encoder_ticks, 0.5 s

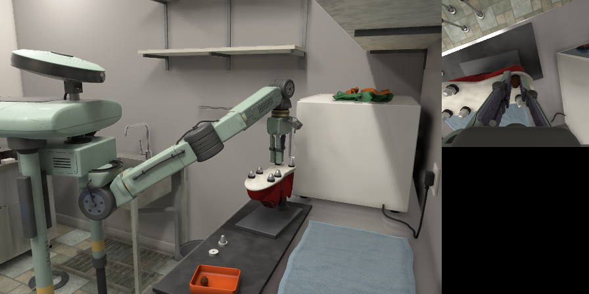R joints -3 120 -86 48 -70 113 89, 747 300 1118, 0 -1 -100, 55 84 -1, 16. Torso joints 616. Base. Camera 778 -895 1406, -19 96 -21, 98 20 0
2018,3409,1075,2591,1254,3332,3061,16,616,0,0,2048

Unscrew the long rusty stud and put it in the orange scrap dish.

2019,3389,1123,2600,1208,3348,2363,0,616,0,0,2048
